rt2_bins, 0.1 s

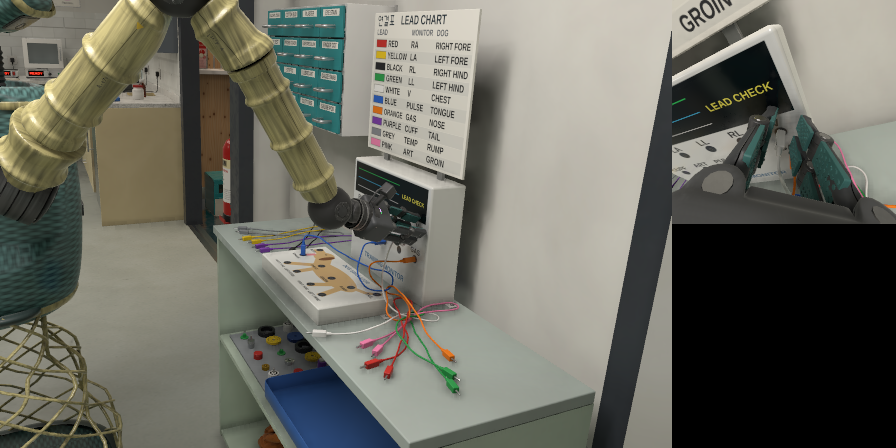R 816 -467 944, 94 12 -32, -11 -78 -61, 27. Base. Camera 55 -1498 1328, 47 84 -29, 88 -48 4

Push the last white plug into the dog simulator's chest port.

0 125 128 127 128 128 128 193 128 128 128
